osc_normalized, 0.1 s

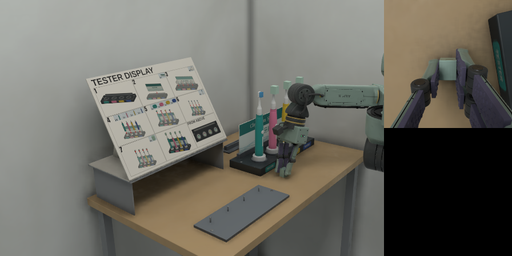R 556 -46 879, 5 25 -97, 97 -23 0, 18. Base. Camera -83 1053 1442, 66 -69 -31, -73 -68 -4

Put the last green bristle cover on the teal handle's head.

[-0.001, 0.001, 0.119, 0.000, 0.000, 0.000, 1.00, 0.000, 0.000, 0.000]
